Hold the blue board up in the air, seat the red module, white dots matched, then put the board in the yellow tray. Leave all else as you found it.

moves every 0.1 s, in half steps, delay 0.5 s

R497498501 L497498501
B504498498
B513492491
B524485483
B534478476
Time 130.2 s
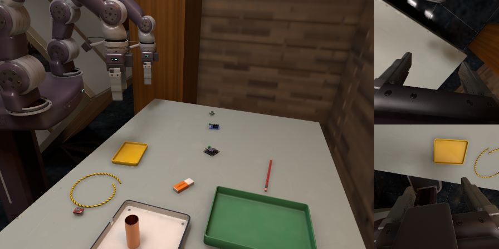C527 R448572443500600501509501400094e387480441 L456587529500600500491500600094e400489533

B543472471
R504502496 B548469467
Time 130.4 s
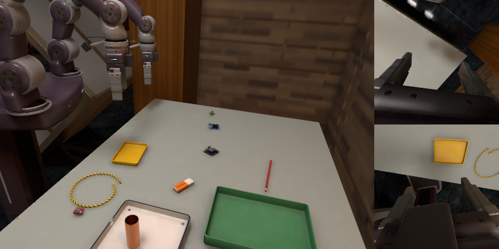C527 R448572443501600501509501400094e387480441 L457587528500600500491500600094e401489532

B549468466
B548469467
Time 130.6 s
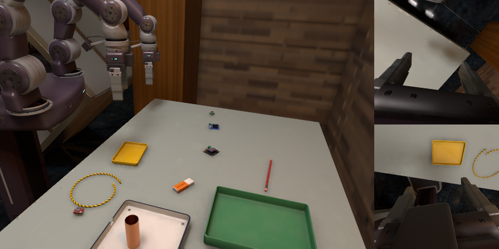C527 R451571439501600500507500400094e391480438 L462586524501600500494500600094e407489529

B543472470
B535478476
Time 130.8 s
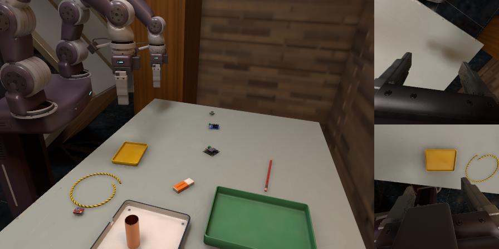C527 R460572429501600501502501400094e399480431 L474587513500600500498500600094e419489521

B525485483
B513492491
